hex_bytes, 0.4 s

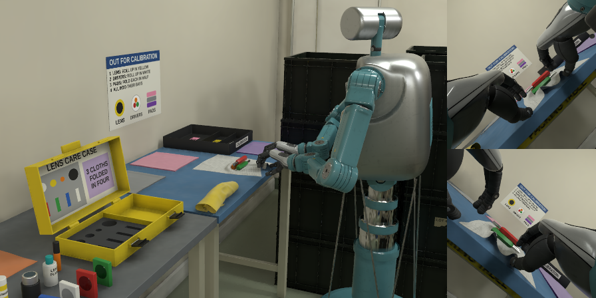R 193 612 2089, -66 71 23, -67 -70 24, 28, tips 15 26 124, 21 68 125, 4 69 125. L 168 610 1964, -55 72 42, 57 69 -44, 27, tips 16 -27 124, 21 -68 125, 4 -71 125. Base. Camera 1462, 0 26 97, 100 -1 0

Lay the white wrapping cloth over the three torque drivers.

7EE88C88D7F48007FFB5780080080080080080080080080082C7E981B82B7F880CB6C7F98218057FD80D80B8008197FE800800800
